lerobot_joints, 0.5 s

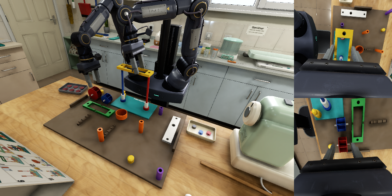R joints -23 21 -31 103 2 58 83, 438 -224 118, 1 19 -98, 100 -1 0, 52. L joints -44 31 2 84 -28 95 -40, 388 26 240, 0 34 -94, 100 -2 0, 53. Torso joints 502. Base. Camera 935 299 491, -77 -31 -56, -42 90 7
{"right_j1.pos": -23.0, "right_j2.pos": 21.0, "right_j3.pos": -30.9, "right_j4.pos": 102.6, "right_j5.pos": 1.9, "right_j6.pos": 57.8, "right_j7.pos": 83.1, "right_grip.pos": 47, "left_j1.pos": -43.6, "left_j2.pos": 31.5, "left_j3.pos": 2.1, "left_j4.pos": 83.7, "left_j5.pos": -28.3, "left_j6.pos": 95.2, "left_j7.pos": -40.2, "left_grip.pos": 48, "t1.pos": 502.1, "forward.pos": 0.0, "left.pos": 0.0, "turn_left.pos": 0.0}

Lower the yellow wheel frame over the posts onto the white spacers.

{"right_j1.pos": -23.0, "right_j2.pos": 21.0, "right_j3.pos": -30.9, "right_j4.pos": 102.6, "right_j5.pos": 1.9, "right_j6.pos": 57.8, "right_j7.pos": 83.1, "right_grip.pos": 47, "left_j1.pos": -43.3, "left_j2.pos": 31.7, "left_j3.pos": 2.0, "left_j4.pos": 85.2, "left_j5.pos": -28.3, "left_j6.pos": 93.5, "left_j7.pos": -39.6, "left_grip.pos": 39, "t1.pos": 502.1, "forward.pos": 0.1, "left.pos": 0.0, "turn_left.pos": 0.0}
